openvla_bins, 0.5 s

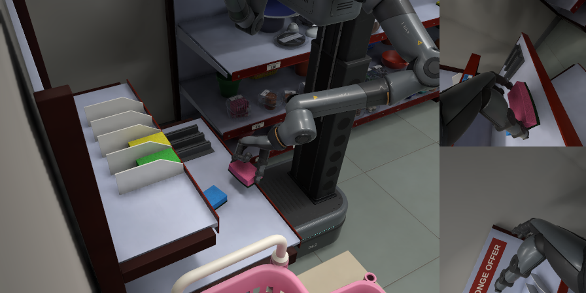R -185 -494 1106, -33 49 -81, -93 -4 35, 96, tips 17 -13 122, 29 106 124, 6 107 125, -18 107 121. L 71 65 1187, -39 86 33, 72 50 -47, 57, tips 17 5 124, 28 -93 125, 6 -44 71, -13 -41 63. Camera 898, 0 -76 -65

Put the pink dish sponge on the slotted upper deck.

128 128 128 128 128 128 255 128 128 128 128 128 128 128 128 128 128 128 128 85 77 88 129 78 86 146 128 128 128 128 128 128 128 128 130 128 128 129
